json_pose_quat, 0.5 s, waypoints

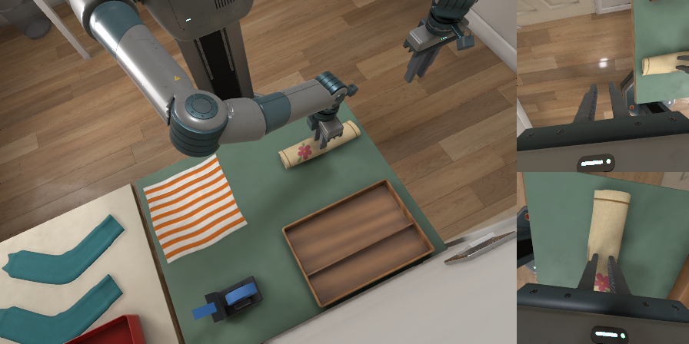R 457 163 807, 0 0 -100, 100 -1 0, 22. L 459 442 959, 0 0 -100, 0 -100 0, 26. Base. Camera 841 -117 1702, -39 6 -92, 41 91 -11
{"right": {"position": [0.457, 0.163, 0.807], "rotation": [0.001, 0.709, 0.705, 0.000], "gripper": 0.022}, "left": {"position": [0.459, 0.442, 0.959], "rotation": [0.000, 1.000, 0.001, 0.001], "gripper": 0.026}, "base": [0.000, 0.000, 0.000]}

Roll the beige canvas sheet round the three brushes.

{"right": {"position": [0.502, 0.163, 0.832], "rotation": [0.001, 0.709, 0.705, 0.001]}, "left": {"position": [0.460, 0.442, 0.958], "rotation": [0.000, 1.000, 0.000, 0.002]}}
